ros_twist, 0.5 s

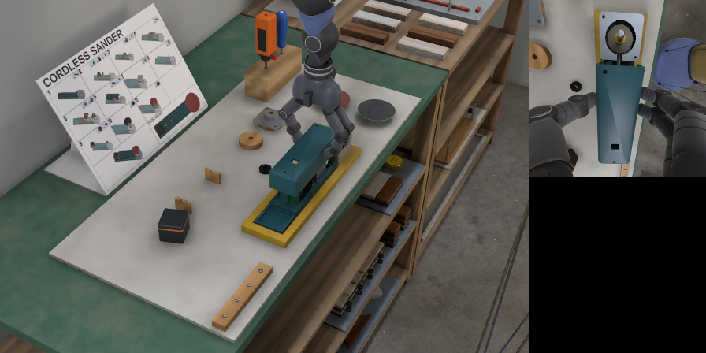R 601 -215 123, 0 2 -100, -94 34 0, 62, tips 0 -42 170, 15 42 172, -15 42 172. Base. Camera 438 1167 1158, 15 -76 -63, -98 -19 0

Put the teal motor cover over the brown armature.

twist: {linear: {x: -0.001, y: -0.002, z: -0.052}, angular: {x: 0.03, y: -0.01, z: 0.00}}
gripper: {position: 0.047}
thumb: {thumb_x: 0.000, thumb_y: 0.000, thumb_z: 0.000}
index: {index_x: 0.000, index_y: 0.000, index_z: 0.000}
middle: {middle_x: 0.000, middle_y: 0.000, middle_z: 0.000}
cmd_vel: {linear: {x: 0.000, y: 0.000}, angular: {z: 0.000}}
